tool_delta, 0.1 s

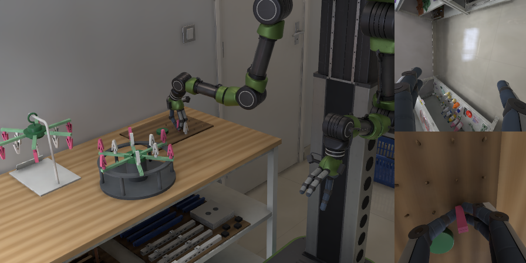R -134 923 2126, 8 99 -8, 69 -11 -71, 6, tips 0 -12 144, 12 11 146, -12 12 146. L 326 831 1301, -50 71 -50, 51 71 49, 126, tips 0 75 145, 12 -74 147, -12 -74 147. Base. Camera 955, -2 41 91, 100 5 0

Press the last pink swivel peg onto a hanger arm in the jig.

R500500494500500500494t500514493i500488495m500488495 L500500500 B500500500
